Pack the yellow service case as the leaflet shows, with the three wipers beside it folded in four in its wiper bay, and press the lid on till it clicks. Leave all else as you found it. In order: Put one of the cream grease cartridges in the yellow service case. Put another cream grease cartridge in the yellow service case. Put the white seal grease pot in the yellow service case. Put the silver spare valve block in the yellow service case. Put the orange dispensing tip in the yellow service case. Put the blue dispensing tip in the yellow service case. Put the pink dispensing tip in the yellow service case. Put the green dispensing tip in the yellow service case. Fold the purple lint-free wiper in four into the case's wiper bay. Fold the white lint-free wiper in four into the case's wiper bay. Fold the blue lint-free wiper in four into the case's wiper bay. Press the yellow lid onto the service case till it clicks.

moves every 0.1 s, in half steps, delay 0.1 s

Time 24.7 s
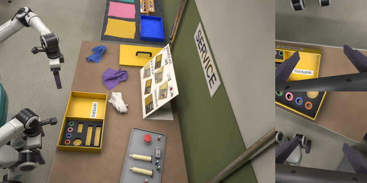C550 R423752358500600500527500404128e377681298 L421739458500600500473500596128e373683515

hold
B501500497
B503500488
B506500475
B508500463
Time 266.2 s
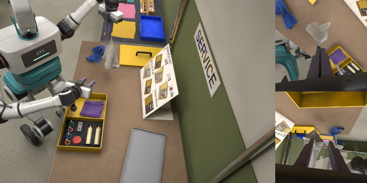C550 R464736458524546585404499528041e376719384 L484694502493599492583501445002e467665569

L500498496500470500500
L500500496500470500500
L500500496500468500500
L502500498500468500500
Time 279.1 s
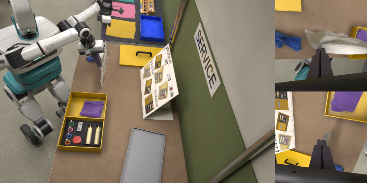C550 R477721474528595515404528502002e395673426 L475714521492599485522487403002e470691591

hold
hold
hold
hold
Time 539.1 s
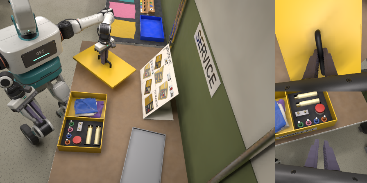C550 R413750395546587480460500408014e314700378 L478757515500600500432500426013e478711587

L497492448500528500500e528476454
L495492447498528500500e526484452
L494492449498528500500e524488450
L494494449500528500500e522486452
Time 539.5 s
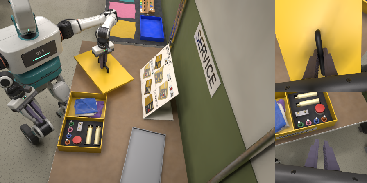C550 R413750395546587480460500408014e314700378 L477755504500600500418500443013e484707576

L496494449500526500500
L496492449498526500500
L497492448498528500500
L497494444500524498500
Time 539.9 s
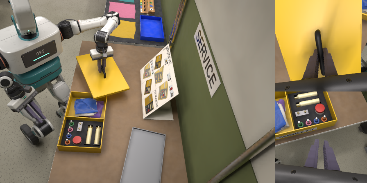C550 R413750395546587480460500408014e314700378 L476754492499600500408500461013e488704564

L499496440500518498500
L501498438498512500500
L502498436498510500500
L500498432498508500500
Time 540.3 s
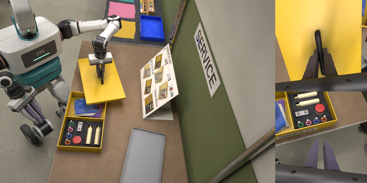C550 R413750395546587480460500408014e314700378 L476754479500600500404500472013e491702551

L500498432500508500500
L502500434500508500500
L502500434498508500500
L500498432498510500500
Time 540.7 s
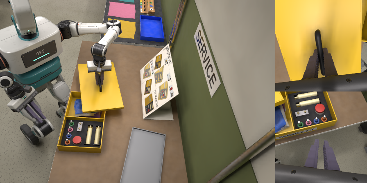C550 R413750395546587480460500408014e314700378 L476754464499600500403499478013e491701536

L502496432498510498500e489486437
L502498434498508498500
L502498434498508500500
L500500434500508500500
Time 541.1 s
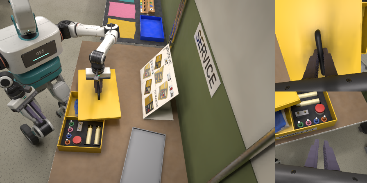C550 R413750395546587480460500408014e314700378 L476754449500600500401500485013e488700522

L500498432500508500500
L502498432498510498500
L502498434498510498500
L502498434498508500500
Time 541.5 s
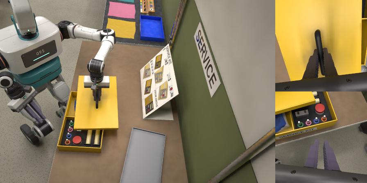C550 R413750395546587480460500408014e314700378 L477754435500600501400500492013e482699508

L500498432498508500500
L502498434498508500500
L501498440498508498500
L502498456498506498500
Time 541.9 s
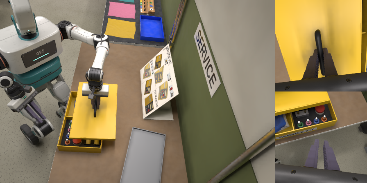C550 R413750395546587480460500408014e314700378 L477754421499600500400499498013e473699494

L500498472
L501498488
hold
L500498500
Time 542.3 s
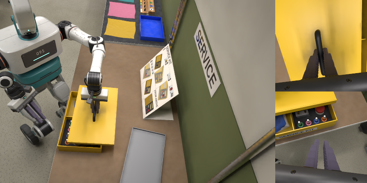C550 R413750395546587480460500408014e314700378 L477754417500600500400500499013e470700491

hold
L498498500500502500500
L496500500
L490500499
L482502498
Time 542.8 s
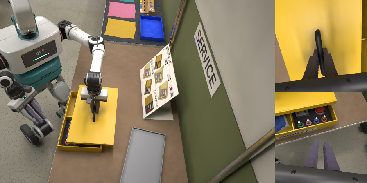C550 R413750395546587481460500408014e314700378 L476754417500600500400500500013e470700491

L476504498
L472506498
L470506497
L468506497
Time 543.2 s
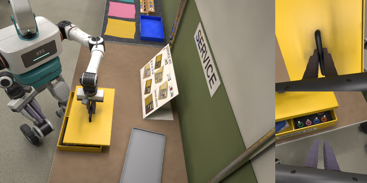C550 R413750395546587481460500408014e314700378 L471755416500600500400500500013e470700491

L470506495
L472508496
L474510498
L480516498
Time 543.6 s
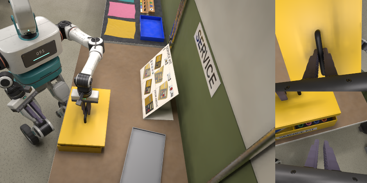C550 R413750395546587481460500408014e314700378 L464758415500600500400500500013e470701490

L486520499
L494516501
L498510500
L500504500
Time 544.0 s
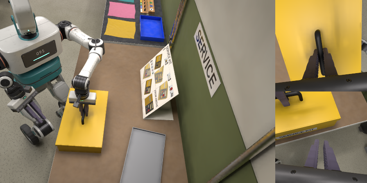C550 R413750395546587481460500408014e314700378 L462761415500600500400500500013e470703490

L500500500
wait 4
L500500500
L500504500
L500506500
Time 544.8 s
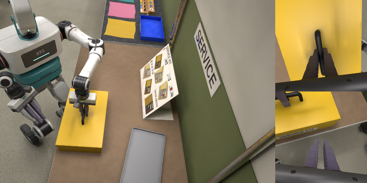C550 R413750395546587481460500408014e314700378 L462762415500600500400500500013e470703490

L500506500
L500506500
L500506500
L500506500
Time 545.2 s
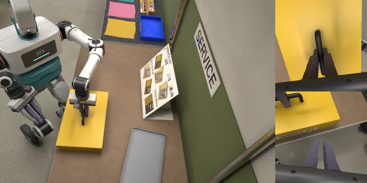C550 R413750395546587481460500408014e314700378 L462763415500600500400500500013e470704490

L500508500
L500508500
L500504500
L500504500
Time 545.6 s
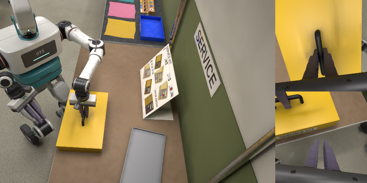C550 R413750395546587481460500408014e314700378 L462765415500600500400500500013e471705490

L500504500
L500506500
L500508500
hold
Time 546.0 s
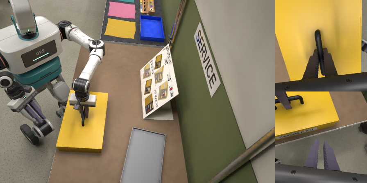C550 R413750395546587480460500408014e314700378 L462766415500600500400500500013e471705490

L500500500
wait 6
L500506500
L500512500
L500518500
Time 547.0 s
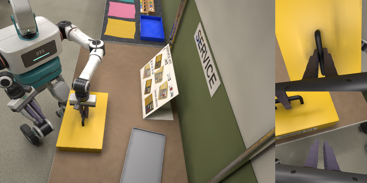C550 R413750395546587480460500408014e314700378 L462766415500600500400500500013e471705490

L500524500
L502530500
L502534500
L502536498
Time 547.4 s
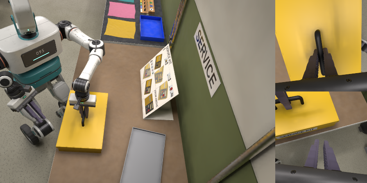C550 R413750396546587480460500408014e314700378 L462766415500600500400500500013e471705490

L502538498
L502540498
hold
hold
L502542500
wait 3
L502534498
L502528498502500500500
L502522498
L502518498
L502516500
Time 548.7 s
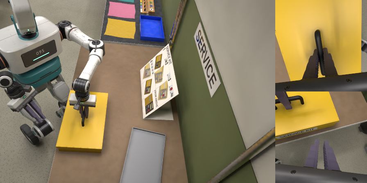C550 R413750396546587480460500408014e314700378 L462766415500600500400500500013e471705490

L502512500
hold
L502510498
hold
hold
hold
hold
hold
L502508498
L502504498
L502502498
L502500498
L502498498
L502496498
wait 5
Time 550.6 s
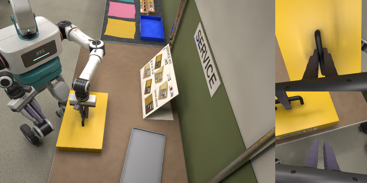C550 R413750395546587480460500408014e314700378 L462766415500600500400500500013e471705490

hold
L502494498
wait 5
R500498500500500500504 L502498498500500500540
R498498498500500500513 L502500498500500500540
R496494498 L502500498500500500540
R494492495502500502523 L502500500502500500539
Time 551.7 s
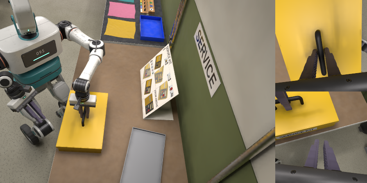C550 R413749395546587481460500408019e314700378 L462766415500600500400500500043e471705490

R494490495
R494490495500502502510 L500498500
R494490495500502502500 L500490500
R494490495502502502509 L500480500
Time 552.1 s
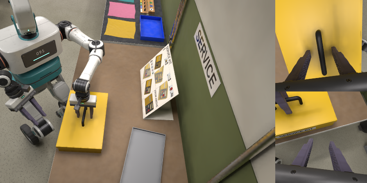C550 R412747394545587481460500408047e313700379 L462765415500600501400500500060e470705489

R494492495 L500464500
R494492495500500502510 L498448500
R494490495500500502500 L498440500
R494488495500500502510 L500440502500500500507
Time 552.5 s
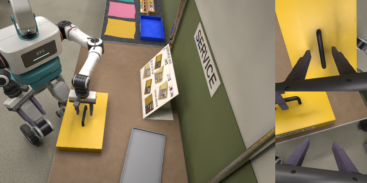C550 R411745393543588481459500409066e313700379 L462756415500600501400500500060e469701489

R494490495502502502500 L501444514
R494490495502502502510 L498450528500500500519
R494490497 L497458540
R494490497500500502510 L494462548500500500530
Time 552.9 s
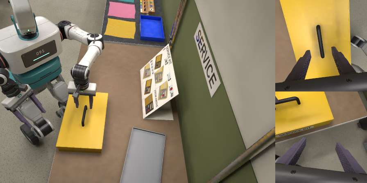C550 R409743392542589482459501409086e312699379 L462744421500600500400500500077e470694493

R494490495 L493464552500498500500e524468546
R494490495500500502510 L493464552500498502512e520464548
R494490495502502502500 L493466552502498502500e514466545
R494490495502502502510 L495466552502500500511e510464545
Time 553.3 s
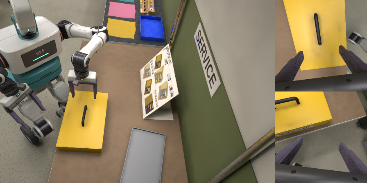C550 R408741391540590482458501409106e312698379 L460736432500600500400500499102e475687503

R494490495 L495464552502498500500e508466545
R494490495500500502509 L493464554502498500511e508472545
R494492495 L495466552e504468545
R494492497500500502503 L496468546500500500504e500468542
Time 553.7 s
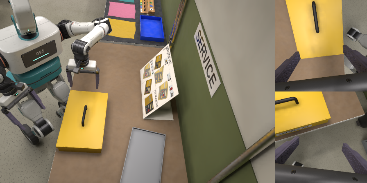C550 R407739391539590482458500409125e311698380 L459729442500600500400500498124e477682511

R496494498500502502500 L495474534e501480530
R498496498 L498484522e501492516
L499494510502500502500e499496506
hold
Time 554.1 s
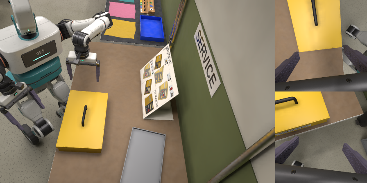C550 R406738390538591482457500410128e312698380 L459724449500600500400500498128e477677519

hold
R500500500
hold
hold
